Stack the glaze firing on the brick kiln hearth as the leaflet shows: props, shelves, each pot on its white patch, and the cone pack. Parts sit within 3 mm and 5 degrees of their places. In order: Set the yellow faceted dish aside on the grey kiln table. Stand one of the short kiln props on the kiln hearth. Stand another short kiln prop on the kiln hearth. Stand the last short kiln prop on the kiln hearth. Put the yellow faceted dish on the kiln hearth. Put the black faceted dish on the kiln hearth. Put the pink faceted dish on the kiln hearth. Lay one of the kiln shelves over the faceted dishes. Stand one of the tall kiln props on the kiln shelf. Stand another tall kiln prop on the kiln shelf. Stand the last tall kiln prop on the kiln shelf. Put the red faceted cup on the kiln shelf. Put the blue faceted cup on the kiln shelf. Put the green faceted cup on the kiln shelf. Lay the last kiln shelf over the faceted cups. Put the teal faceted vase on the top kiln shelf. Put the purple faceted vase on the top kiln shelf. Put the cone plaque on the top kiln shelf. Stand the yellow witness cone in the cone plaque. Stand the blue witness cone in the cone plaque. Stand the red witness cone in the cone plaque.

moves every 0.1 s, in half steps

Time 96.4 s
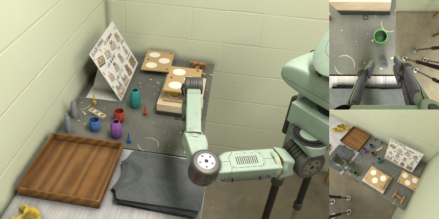C536 R538758579505597525598500481048e538723476

R498558495
R498554499
R500546500
R500536500
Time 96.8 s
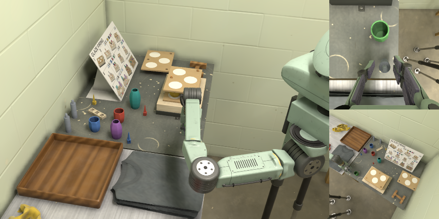C536 R537770578505597525598500481048e539729474

R500524500
R501514498
R501506498
hold
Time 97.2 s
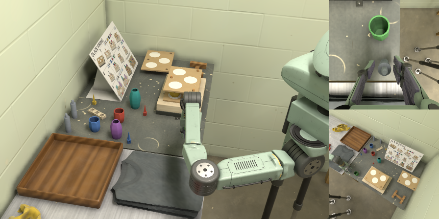C536 R538773578505597525598500481048e539730474

hold
hold
R500500500500500500473
hold
hold
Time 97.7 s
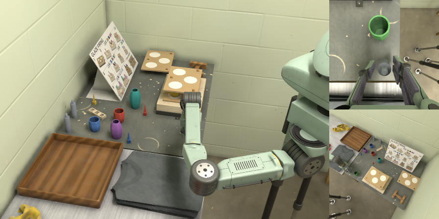C536 R538773578505597525598500481041e539730474

hold
hold
hold
hold
